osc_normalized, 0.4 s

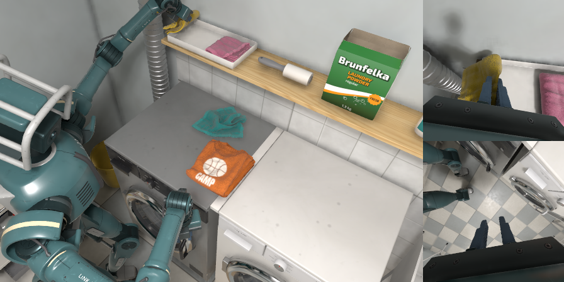R 403 -159 1000, 0 -1 -100, 99 10 0, 26. L 506 657 1314, 43 58 -69, 69 -70 -17, 10. Base. Camera 414 -638 1998, 10 66 -75, 99 -14 1

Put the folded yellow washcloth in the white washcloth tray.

[0.000, 0.000, 0.000, 0.000, 0.000, 0.000, 0.54, 0.104, -0.135, -0.097, 0.084, 0.088, 0.005, 0.87, 0.000, 0.000, 0.000]
